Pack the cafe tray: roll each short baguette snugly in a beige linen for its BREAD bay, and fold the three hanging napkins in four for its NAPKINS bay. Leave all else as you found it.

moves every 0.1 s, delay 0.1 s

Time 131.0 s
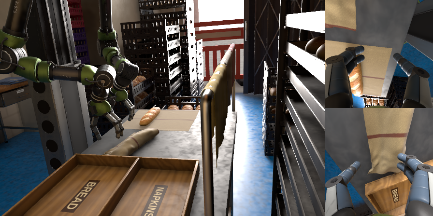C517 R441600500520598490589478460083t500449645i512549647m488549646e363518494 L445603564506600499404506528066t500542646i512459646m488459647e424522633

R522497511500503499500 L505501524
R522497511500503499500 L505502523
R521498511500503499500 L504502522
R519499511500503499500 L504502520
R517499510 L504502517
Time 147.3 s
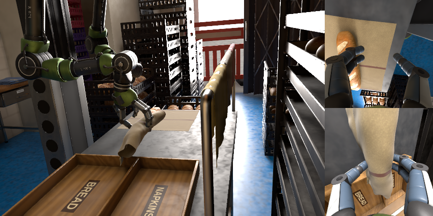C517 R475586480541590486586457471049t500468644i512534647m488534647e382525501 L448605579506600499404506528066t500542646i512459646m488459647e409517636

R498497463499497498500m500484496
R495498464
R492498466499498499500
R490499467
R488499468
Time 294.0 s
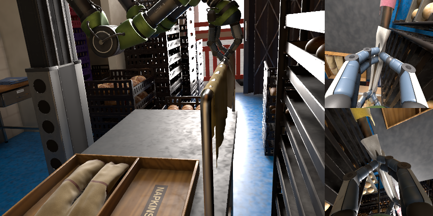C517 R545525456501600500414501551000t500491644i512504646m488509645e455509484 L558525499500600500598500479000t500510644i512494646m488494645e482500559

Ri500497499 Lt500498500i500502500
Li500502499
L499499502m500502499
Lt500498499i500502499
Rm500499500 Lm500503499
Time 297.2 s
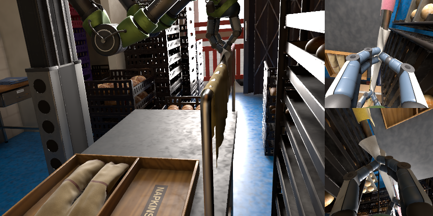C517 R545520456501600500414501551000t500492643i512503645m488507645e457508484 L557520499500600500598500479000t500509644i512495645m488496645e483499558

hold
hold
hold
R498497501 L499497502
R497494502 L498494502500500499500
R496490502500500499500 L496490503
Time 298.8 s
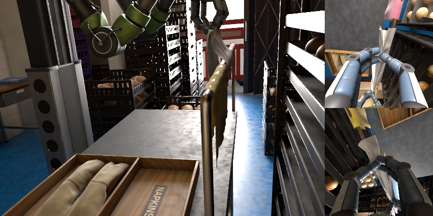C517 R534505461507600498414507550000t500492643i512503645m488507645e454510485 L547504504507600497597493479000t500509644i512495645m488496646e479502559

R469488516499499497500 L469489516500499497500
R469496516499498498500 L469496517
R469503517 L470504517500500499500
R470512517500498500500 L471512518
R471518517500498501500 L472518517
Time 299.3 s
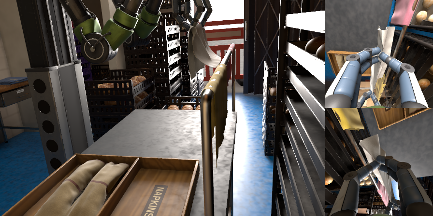C517 R521502467511599497413511548000t500492643i512503645m488507645e446514488 L534502510510599496597489479000t500509644i512495645m488496646e471508563

R476522515500498501500 L477522516
R482524513500498501500 L483525513
R489526510500498501500 L490526510501500501500
R494529508500498502500 L495529508501500502500
R497531506500498502500 L497531507
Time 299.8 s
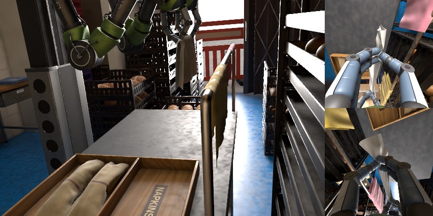C517 R513512472510599497412511546000t500492643i512503645m488507645e433519492 L526512515510599497597490479000t500509644i512495645m488496646e463514571

R498534506501498502500 L498534506500500502500
R498535505501498502500 L498535506500500502500
R498536505 L499536506501500502500
R498537504500498501500 L499536505
R499537504500498501500 L500537504501500502500
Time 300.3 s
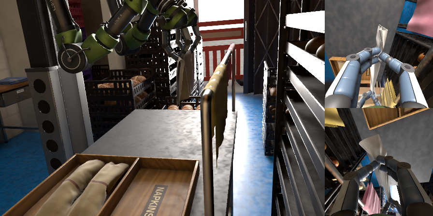C517 R512526474507600498410507543000t500492643i512503645m488507645e423521494 L525526517507600498598493479000t500509644i512495645m488496646e458518578

R499537503500498502500 L500537504
R499536503 L500536503500500502500
R500535502500500502500 L501535503
R500534502 L501534502500500501500
R501534502501500501500 L502535502500500501500
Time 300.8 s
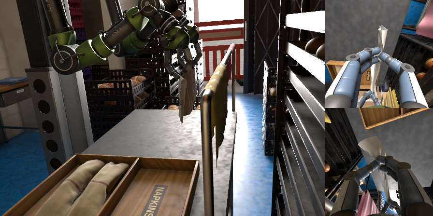C517 R512542475504600498409505542000t500492643i512503645m488507645e416522495 L525542518504600498598495479000t500509644i512495645m488496646e454520583

R502534501501500501500 L502534502500500502500
R502533501501500501500 L502533501
R502531500500500501500 L503531501500500501500
R502528500500500501500 L503529501500500501500
R502526500500500501500 L503526501500500501500
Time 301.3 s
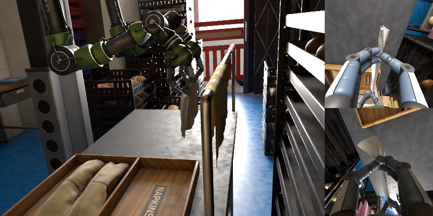C517 R514556476502600499409503542000t500492643i512503645m488507644e413523495 L526556518502600499598498479000t500509644i512495645m488496646e452520586

R502523500500500501500 L502523501500500501500
R502520500500500501500 L502520501
R501516500 L502517501500500501500
R501514500 L502514500
R500510500500500500500 L501510500
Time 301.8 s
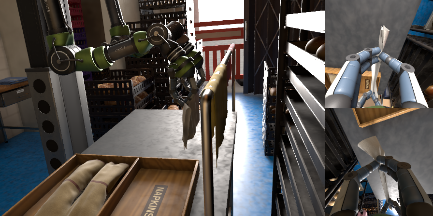C517 R515565476501600500409501542000t500492643i512503645m488507644e414523495 L527565518500600499598499479000t500509644i512495645m488495646e452520586

R500508500 L500507500
L500504501
hold
hold
hold
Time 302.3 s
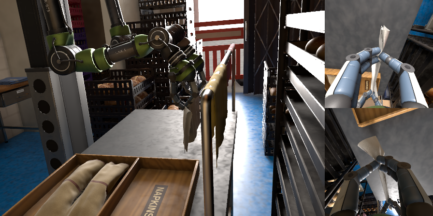C517 R515567475501600500409501541000t500492643i512503645m488507644e414523495 L528567518500600499598500479000t500509644i512495645m488496646e453520586

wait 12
R499502500 L499502501
R498504500500499500500 L499505501
R497509500500499499500 L498509501500500499500
R496512501499498499500 L496513502500501498500
R494517501499497498500 L495517502
R493519502499496497500 L493520503499502498500
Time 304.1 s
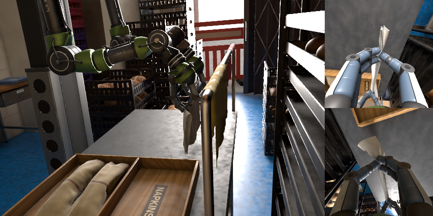C517 R515570475501600500409501540000t500492643i512503645m488507644e412523495 L528570518501600499598499478000t500509644i512495645m488495646e452521587

R491523502499496497500 L492522503499502497500
R489525503499496497500 L490525504499502496500
R487525504499497496500 L487525505499502496500
R485525505499499495500 L485525506499501495500
R482524506498500495500 L482524507498500495500
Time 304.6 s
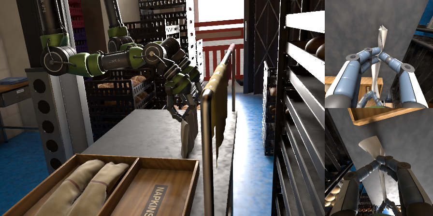C517 R512579476505600498407506535000t500492643i512503645m488507644e406523496 L524579519505600498597494476000t500509644i512495645m488496646e448522590

R480523506498500495500 L481523507498500495500
R478522507498500495500 L479522508498500495500
R477522507498500495500 L478522507498500495500
R477522507498500495500 L477522508498500495500
R477521507499500495500 L477521508499500495500
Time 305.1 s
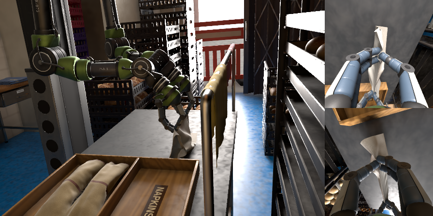C517 R504589479512599496407513535000t500492643i512503645m488507644e396522497 L517589521512599496596487476000t500509644i512495645m488496646e442523597

R477520508499500495500 L478520508499500495500
R477519508499500495500 L477520508499500496500
R476519508498499495500 L477519508498500496500
R476519508498499495500 L476519508498500496500
R475518508498500495500 L475518508498500495500
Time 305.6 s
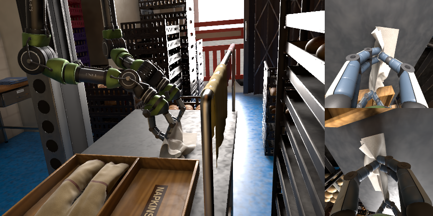C517 R495598481520598494408520535000t500492643i512503645m488507644e386520498 L507598524519598494595480476000t500509644i512495645m488496646e438523603

R474518508499500496500 L475518509499500495500
R474517508499500496500 L475517509499500496500
R474516508499500496500 L474516509499500496500
R473515509499500496500 L474515509499500496500
R473514509499500496500 L474515509499500497500
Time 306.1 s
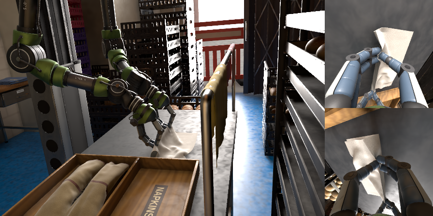C517 R485605484526596492410527534000t500493643i512503645m488506644e377518497 L497605527525596492593473476000t500509644i512495645m488496646e436523609

R474513508499500497500 L474513509499500497500
R476511508499500497500 L476511508499500498500
R477509507 L478509508
R480507506 L480508507
R482506505 L483506506
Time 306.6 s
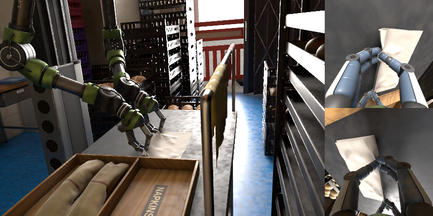C517 R474610487530595491411532534000t500493643i512503645m488506644e370515493 L487610530530595491592469477000t500509644i512495645m488496646e436522613

R486504504 L486505505
R489503503 L489503504
R492502503 L492502503
hold
L498501502
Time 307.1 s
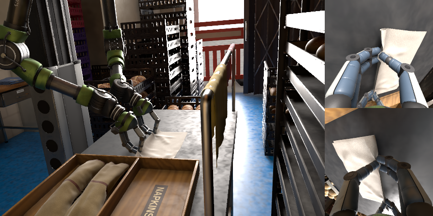C517 R469612489531595491411532534000t500493643i512503645m488506644e367514490 L481612532530595491592469477000t500509644i512495645m488496646e436522615

R499500500
hold
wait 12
R498500501501500502500 L498500501500500501500
R496500502501500503500t500504498i500497498m500499499 L496500502501500502500t500495498i500503498m500503498
R494500502501500504500t500495501i500507500m500506501 L494501502501500504500t500504500i500494500m500494500
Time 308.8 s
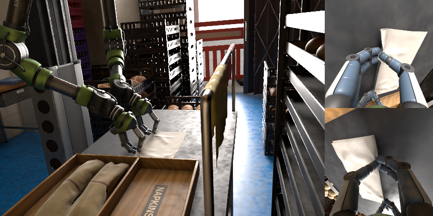C517 R468612489530595491411531534000t500493643i512503645m488506644e367514490 L480612532529595491592470477000t500509644i512495645m488496646e436522615

R493500502501500504500t500488502i500514501m500512502 L493501503501500505500t500510502i500487501m500487501
R493500501502500505500t500487502i500515501m500512502 L493500503501500505500t500512502i500486501m500486501
R493500501502500505500 L493499503501500505500i500490501
R493501500502500505500t500496501m500504501 L494500503502500505500
R492501500501500505500t500499500i500502500m500501500 L494501503502500505500t500501500m500499500
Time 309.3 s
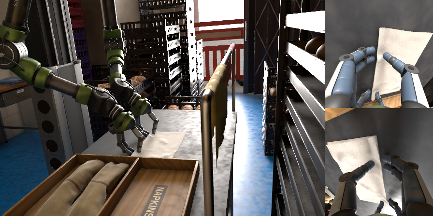C517 R465613490524597493409525534020t500481645i512517646m488518646e366513491 L478612533523597493594476476020t500519645i512482646m488482646e436522616

R492501500502500506500 L493501503502500506500
R491501500502500506500 L493501503502500506500
R491500499502500506500 L492500504502500506500
R491500499501500505500 L493500504501500505500
R491499499501500505500 L492499504501500505500
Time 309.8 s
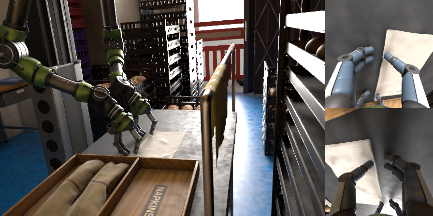C517 R461613489515599495408516535022t500480645i512519646m488519646e365513493 L475613534515599495596484476022t500520646i512481646m488481646e436522617

R491499500502500505500 L493498504501500505500
R492498500502500505500 L493498504502500505500
R493497500502500504500 L494498504502500504500
R495495500501500504500 L495496503501500504500
R496493500501500503500 L496493502501500503500
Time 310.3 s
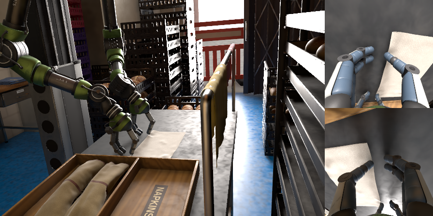C517 R458613489508600498407509535022t500480645i512519646m488519646e364512495 L471612536508600497597492476022t500520646i512481646m488481646e435521618

R498489500501500503500 L498489501501500503500
R498488500 L499487501501500503500
R499490500500500502500 L499490501
hold
hold
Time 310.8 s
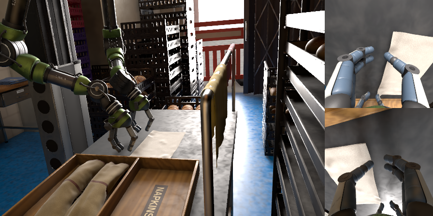C517 R456609489504600499407505535022t500480645i512519646m488519646e362511496 L470608536503600498597496476022t500520646i512481646m488481646e435521620

L500499500
hold
hold
L500500500
hold
R500500500 L501501499
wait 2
R500500500
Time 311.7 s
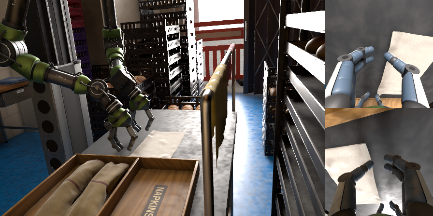C517 R456609489504600499407504535022t500480645i512519646m488519646e363512496 L471608536503600499597497476022t500520646i512481646m488481646e435521620

L500500500
R500500500
hold
R501499500t500491500i500509500m500509500 L500498501t500509500i500491500m500491500
R501498500500502500500t500488500i500512500m500512500 L502496502
R503496501500504500500 L504492504500499500500
R504494502500506500500t500495500 L507488507500498500500
R506492503501508500500 L509483509
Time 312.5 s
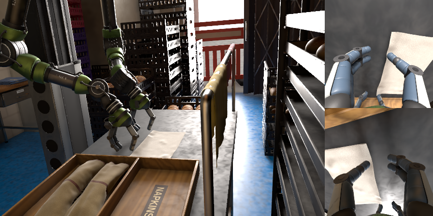C517 R457608489504600498407504536039t500471645i512527646m488527647e363512496 L471608536503600499597497476036t500528646i512474646m488474646e434521620

R507490503501510500500 L512479512500497500500
R509488504500512499500 L515475514500497500500
R510487504500515499500 L519471515500496500500
R512488505500516500500 L522469517500496499500
R512491505501518500500 L524467518500496499500
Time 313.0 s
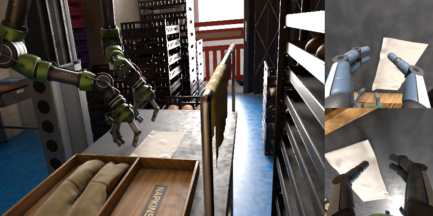C517 R460605490504600499413504549046t500468645i512531646m488531646e365513492 L476599541503600498598497479040t500529646i512472646m488472646e431520624

R513494506501518500500 L526467520500496499500
R513497507500518500500 L527467520500496499500
R513498507500518501500 L528468520500496499500
R514499507500518501500 L529469520500496499500
R513500507501517501500 L530470521500496499500
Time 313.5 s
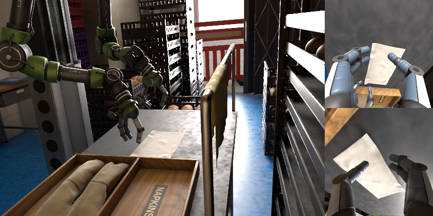C517 R466601493504600499430504572046t500468645i512531646m488531646e372516488 L488584550504600498599496486040t500529646i512472646m488472646e424518626

R514500507501517501500 L531470521499496498500
R514500508500517501500 L532470520499496498500
R513500508500518501500 L532470520500496498500
R513500508500518500500 L533470520500496499500
R513500508501518500500 L533470520500496499500
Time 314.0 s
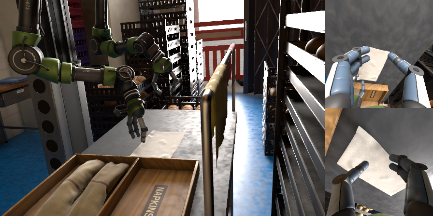C517 R471602495503600499449502586046t500468645i512531646m488531646e383519489 L500573558505600497599495491040t500529646i512472646m488472646e418519621

R514500508501517500500 L534470519500496499500
R513500508501517501500 L534470518500496498500
R513500508500517501500 L533471517500495499500
R513500509500518501500 L533470517500495499500
R512500509500518501500 L533470517500496499500
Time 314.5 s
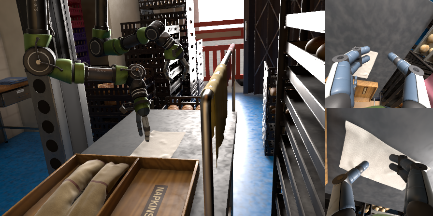C517 R477602499502600499475501597046t500468645i512531646m488531646e393522491 L515559567507600497600493498040t500529646i512472646m488472646e421521612

R512500508501518501500 L533469516500496499500
R512501507501517501500 L533469515500497499500
R512502507501517500500 L532468513500497499500
R513505508500516500500 L532468512
R513509509500516500500 L532468512
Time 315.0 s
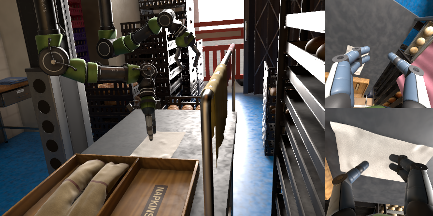C517 R483602503501600500501500600046t500468645i512531646m488531646e404523495 L530546574508600497600492503040t500529646i512472646m488472646e433523604

R512513508500515500500 L533469511500499500500
R510515507500515500500 L532469511
R508516505500513500500 L530471509500499500500
R504515503500510500500 L528472508
R501513501 L525475506500499499500
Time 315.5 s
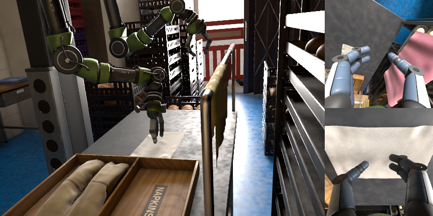C517 R488608506501600499523501597046t500468645i512531646m488531646e414523498 L544533579508600497600492505040t500529646i512472646m488472646e450522599

R499511500 L522477505500499499500
R499509500 L518481505
R499508500 L516484504500499500500
R499506500 L512487503
R499505500 L509490502
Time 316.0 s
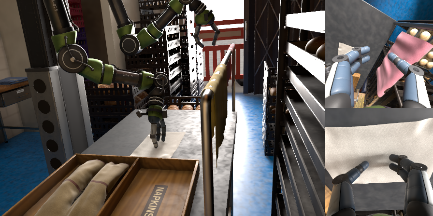C517 R488613506500600499528501596046t500468645i512531646m488531646e418522499 L554524581508600497599492506040t500529646i512472646m488472646e462520597

L505493501
hold
hold
Ri500500501
hold
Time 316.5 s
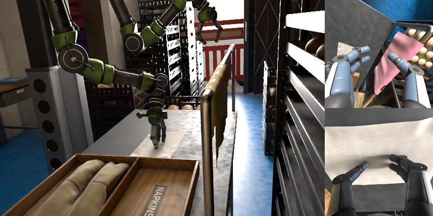C517 R488614506501600500528500596046t500468645i512531646m488531646e418522500 L556521582508600497599492507040t500529646i512472646m488472646e466518596

Rm500501501
R499502500500501500500
Ri500501501
hold
L498498499
hold
Rt500500501
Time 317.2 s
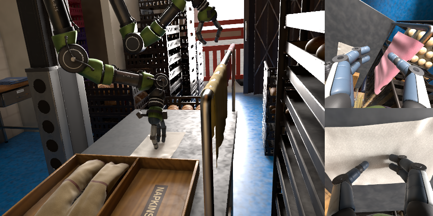C517 R488614506501600500529500596045t500468645i512530647m488530647e418522499 L556521582508600497599492507040t500529646i512472646m488472646e466518596

hold
Ri500502501m500502501 L499500500
hold
Rt500505500i500496500m500496500
Rt500513500i500488500m500488500 L499499500
Rt500504499i500497499m500497499
Rt500507498i500494499m500494499
R498502500t500509497i500493498m500493498
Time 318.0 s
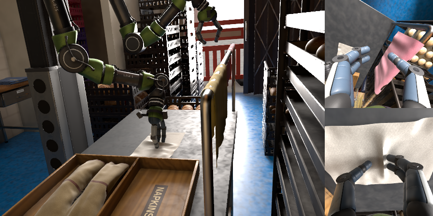C517 R489614506501600499529500596031t500476646i512524647m488524647e418522500 L556521582508600497599492507040t500529646i512472646m488472646e466518596

hold
Rt500506499
Rt500503500i500497500m500497500
Rt500502500i500497500m500497500
Rt500502500
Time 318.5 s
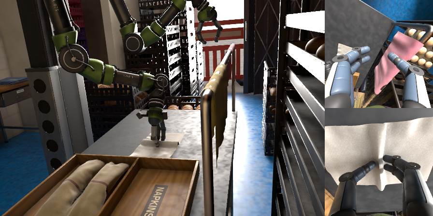C517 R488614506501600500529500596015t500485643i512516645m488517645e418522500 L556521582508600497599492507040t500529646i512472646m488472646e466518596

Rt500502500i500497500m500497500
Rt500502500
Rm500498500
hold
Rt500499501i500500501m500500501
Rt500498501i500501501m500501501
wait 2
Rt500502500i500499500m500499500
Rt500506498i500496499m500496499
Rt500510496i500493498m500493498
Rt500509496i500493498m500493498
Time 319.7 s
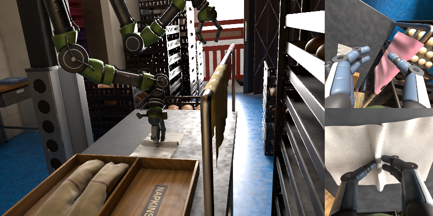C517 R488614506500600500529500596009t500487644i512513645m488513645e418522500 L556521582508600497599492507040t500529646i512472646m488472646e466518596

Rm500494498
Rt500506498i500494499
Rm500496499
Rt500506498i500494498
Rt500507497i500494498
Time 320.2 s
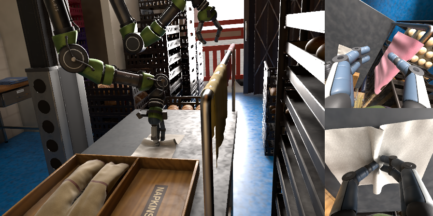C517 R488614506500600500529500596000t500492642i512510645m488508644e418522500 L556521582508600497599492507040t500529646i512472646m488472646e466518596

Rt500506498i500494498m500497499
Rm500496499
Rt500506498
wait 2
R499498500i500494498m500495499
R499495500
R499490500501500500500
R499485500502500499500t500507497
R499480499m500495498
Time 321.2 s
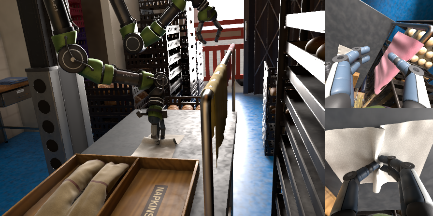C517 R488612506500600500529500596000t500492643i512508645m488508645e418522499 L556521582508600497599492507040t500529646i512472646m488472646e466518596

R498476499502500499500
R498473499502499499500i500494498m500494498
R499472500503500499500
R499472500
R499472500503500499500
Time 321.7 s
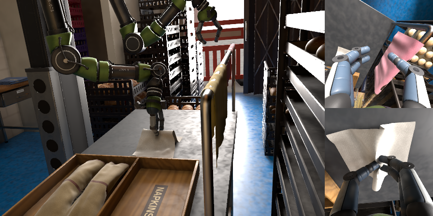C517 R488602506502600504529496596000t500493643i512508645m488508645e412523498 L556521582508600497599492507040t500529646i512472646m488472646e466518596

R499472499503500499500
R499472499504500499500
R499471499504500499500
R499471499504500499500
R500472498504500499500
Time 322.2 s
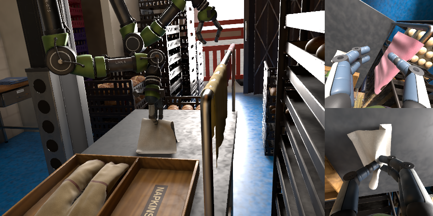C517 R488591506503600508529491595000t500493643i512508645m488508645e408523496 L556521582508600497599492507040t500529646i512472646m488472646e466518596

R500472497504500499500
R500473497504499499500
R500473496504499499500
R500474494504499499500
R500475491503500499500
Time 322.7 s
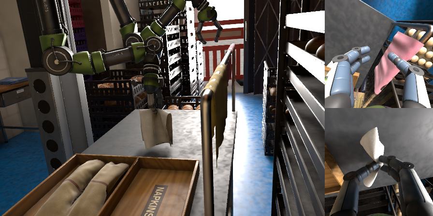C517 R489578505505599515528484595000t500493643i512508645m488508645e406523496 L556521582508600497599492507040t500529646i512472646m488472646e466518596

R500477488502500499500
R500479487502499499500
R500482487502499499500
R500486489
R500489491501500499500
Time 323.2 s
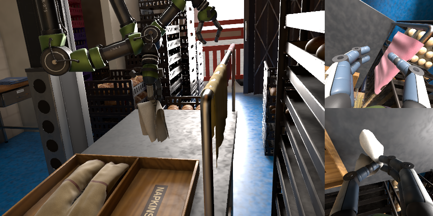C517 R489569500506598519526480594000t500493643i512508645m488508645e406523496 L556521582508600497599492507040t500529646i512472646m488472646e466518596

R500492494
hold
hold
hold
hold
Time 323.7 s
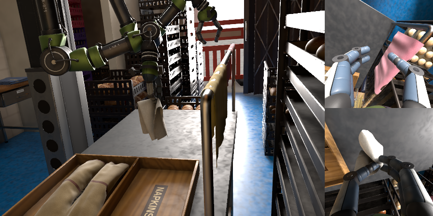C517 R490566498507598519526479594000t500493643i512508645m488508645e406523496 L556521582508600497599492507040t500529646i512472646m488472646e466518596

hold
hold
hold
hold
hold
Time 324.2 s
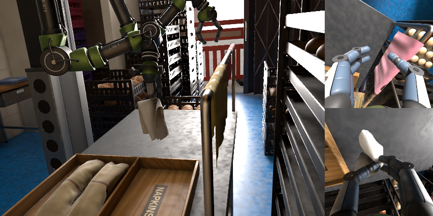C517 R490566498507598519526480594000t500493643i512508645m488508645e406523496 L556521582508600497599492507040t500529646i512472646m488472646e466518596

hold
hold
hold
hold
hold
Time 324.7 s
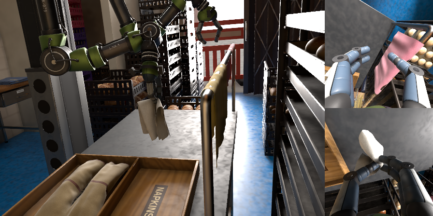C517 R490566498507598519526480594000t500493643i512508645m488508645e406523496 L556521582508600497599492507040t500529646i512472646m488472646e466518596

hold
hold
hold
hold
hold
